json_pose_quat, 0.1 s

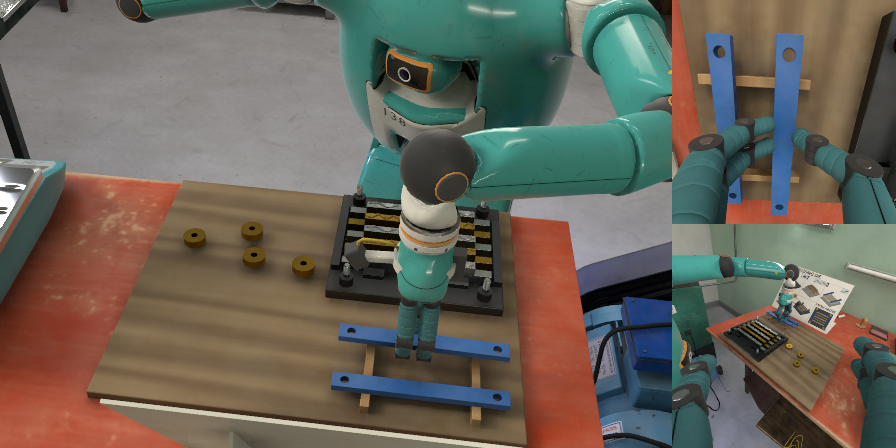R 248 -266 317, 63 71 -32, 78 -58 23, 126, tips 0 -75 146, 12 74 147, -12 74 147. L 610 136 50, 0 -1 -100, -96 -26 0, 14, tips 0 16 144, 12 -15 146, -12 -16 145. Base. Camera 1238 272 725, -73 -27 -63, -38 93 3
{"right": {"position": [0.248, -0.266, 0.317], "rotation": [0.171, -0.695, -0.423, -0.556], "gripper": 0.126, "thumb": [0.000, -0.075, 0.146], "index": [0.012, 0.074, 0.147], "middle": [-0.012, 0.074, 0.147]}, "left": {"position": [0.610, 0.136, 0.050], "rotation": [0.003, 0.795, -0.607, 0.001], "gripper": 0.014, "thumb": [0.000, 0.016, 0.144], "index": [0.012, -0.015, 0.146], "middle": [-0.012, -0.016, 0.145]}, "base": [0.000, 0.000, 0.000]}

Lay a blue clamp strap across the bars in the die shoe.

{"right": {"position": [0.247, -0.266, 0.317]}, "left": {"position": [0.607, 0.137, 0.078], "rotation": [-0.002, 0.803, -0.596, 0.002], "gripper": 0.000, "thumb": [0.000, -0.007, 0.133], "index": [0.012, 0.004, 0.138], "middle": [-0.012, 0.003, 0.138]}}
